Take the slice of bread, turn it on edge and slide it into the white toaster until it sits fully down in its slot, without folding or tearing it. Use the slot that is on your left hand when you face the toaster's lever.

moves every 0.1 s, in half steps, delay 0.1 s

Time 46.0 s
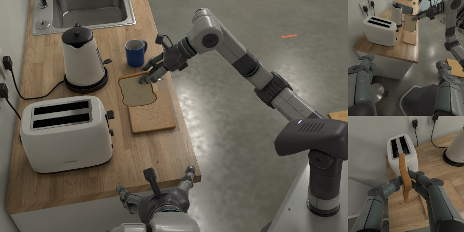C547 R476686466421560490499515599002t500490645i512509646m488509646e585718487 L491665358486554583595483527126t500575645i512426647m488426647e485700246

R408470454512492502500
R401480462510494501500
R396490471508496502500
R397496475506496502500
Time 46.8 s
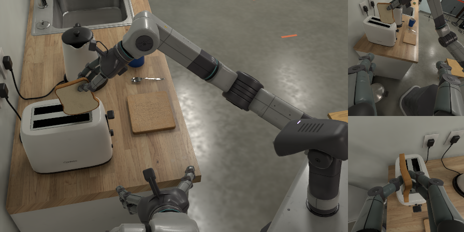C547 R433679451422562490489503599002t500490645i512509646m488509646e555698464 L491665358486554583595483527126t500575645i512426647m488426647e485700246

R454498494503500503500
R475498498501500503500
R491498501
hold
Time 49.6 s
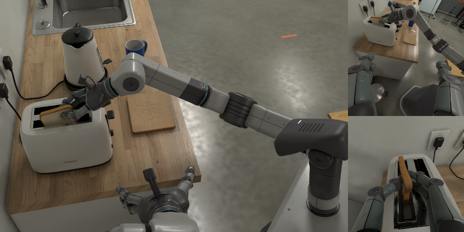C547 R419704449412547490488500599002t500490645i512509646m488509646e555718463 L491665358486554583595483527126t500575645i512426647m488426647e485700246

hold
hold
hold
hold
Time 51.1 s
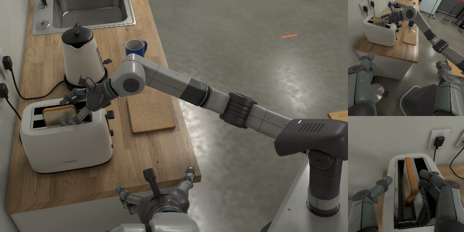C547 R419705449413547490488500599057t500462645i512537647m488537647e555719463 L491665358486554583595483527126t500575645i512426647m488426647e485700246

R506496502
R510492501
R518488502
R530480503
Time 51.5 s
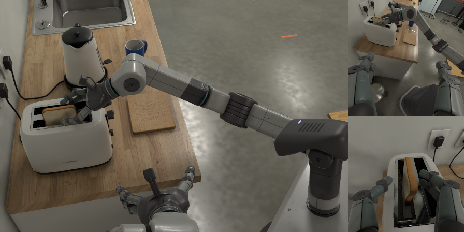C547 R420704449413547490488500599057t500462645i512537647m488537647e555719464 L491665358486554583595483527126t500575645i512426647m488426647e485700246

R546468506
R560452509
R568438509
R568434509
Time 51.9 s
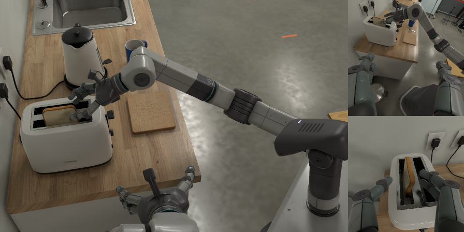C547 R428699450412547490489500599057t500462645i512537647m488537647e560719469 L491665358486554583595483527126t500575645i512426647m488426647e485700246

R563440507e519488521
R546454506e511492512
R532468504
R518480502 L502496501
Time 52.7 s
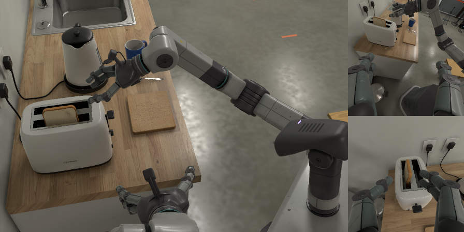C547 R442685452412547490488500599057t500462645i512537647m488537647e565715475 L491665358486554583595483527126t500575645i512426647m488426647e485700246

hold
hold
hold
hold
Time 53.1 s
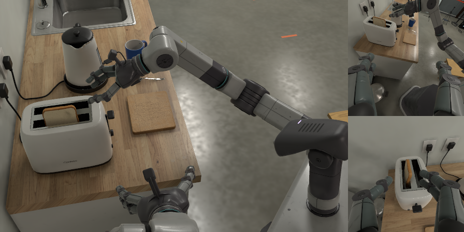C547 R442685452413547490488500599057t500462645i512537647m488537647e565715475 L491665358486554583595483527126t500575645i512426647m488426647e485700246

hold
hold
hold
hold
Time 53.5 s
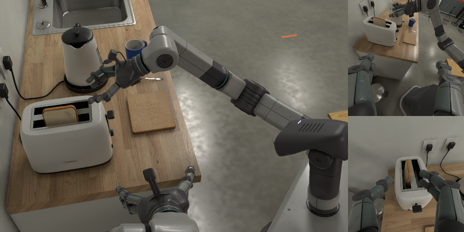C547 R442685452413547490488500599057t500462645i512537647m488537647e565715475 L491665358486554583595483527126t500575645i512426647m488426647e485700246

done
